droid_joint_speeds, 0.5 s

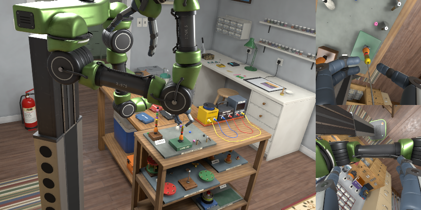R joints 0 77 112 0 110 0, 307 -208 1679, -37 -2 -93, 93 0 -37, 126, tips 0 -75 145, 12 74 147, -12 74 147. L joints 46 2 104 43 -90 112, 445 473 1028, 8 -4 -100, 88 -46 9, 33, tips 0 25 130, 12 -25 131, -12 -24 130. Torso joints 821. Base. Camera 572 -1049 1884, -17 88 -44, 97 23 8

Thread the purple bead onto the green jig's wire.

[0.00, 0.00, 0.00, 0.00, 0.00, 0.00, 0.00, 0.000, 0.000, 0.000, 0.000, 0.000, 0.000, 0.000, 0.000, 0.000, 0.02, 0.20, 0.20, 0.04, -0.32, 0.26, 0.74, 0.000, 0.000, 0.000, 0.000, 0.000, 0.000, 0.000, 0.000, 0.000, 0.000, 0.000, 0.000, 0.000]
